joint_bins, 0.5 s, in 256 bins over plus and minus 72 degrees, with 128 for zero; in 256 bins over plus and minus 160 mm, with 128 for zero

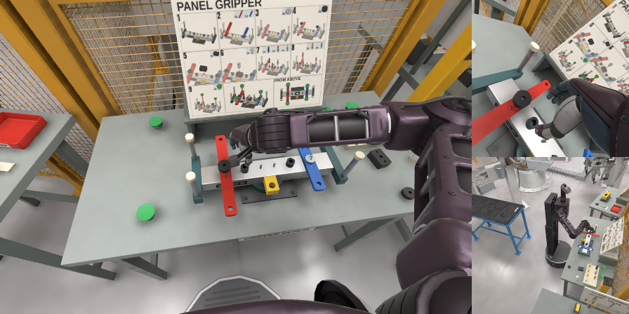R joints 79 46 -97 127 39 -69 73, 452 -70 140, 0 0 -100, 95 31 0, 50, tips 12 8 104, 20 71 105, 5 71 105, -9 34 56, -18 33 49. Torso joints 722. Base. Head -8 55. Camera 123 -8 604, 57 -8 -82, -14 -99 0

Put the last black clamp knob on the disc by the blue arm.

128 126 128 128 128 127 129 159 128 128 128 128 128 128 128 128 128 128 128 128 128 128 128 128 130 54 128 128 128
